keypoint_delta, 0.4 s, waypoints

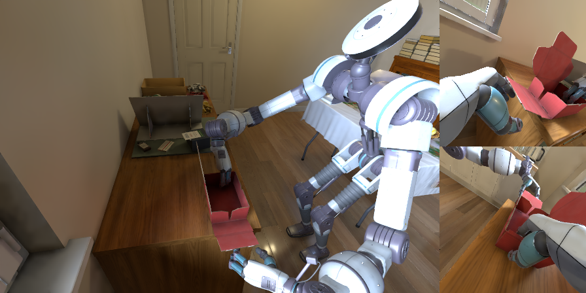R 44 703 751, 0 100 2, 17 2 -98, 4, tips 22 55 151, 30 79 153, 6 80 153. L 126 705 394, -15 53 84, 99 10 11, 56, tips 22 -20 153, 30 -96 154, 6 -96 154. Base. Camera 726, 2 56 83, 100 -4 0

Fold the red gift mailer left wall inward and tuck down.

R500501500501499496499499505t501522490i499486495m500491496 L487427562513556449504550462t500500500i500500500m500499500 B500500500
